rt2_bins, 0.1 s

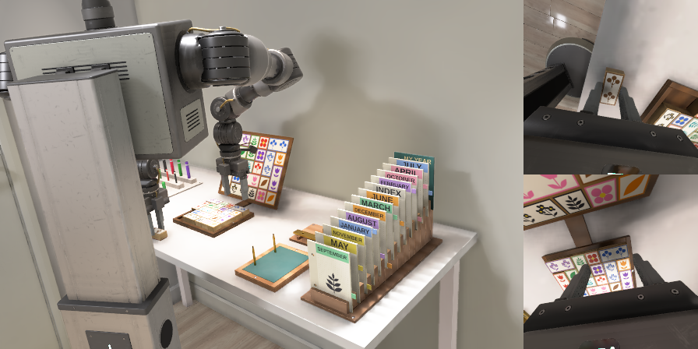R 483 -101 883, -1 0 -100, -51 -86 0, 76. L 324 124 831, 0 0 -100, 92 -39 0, 30. Base. Camera -890 -581 1452, 91 25 -33, 23 -97 -11

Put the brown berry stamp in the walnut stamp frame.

0 128 128 128 128 128 128 79 128 128 132 128 128 128 204 128 128 128
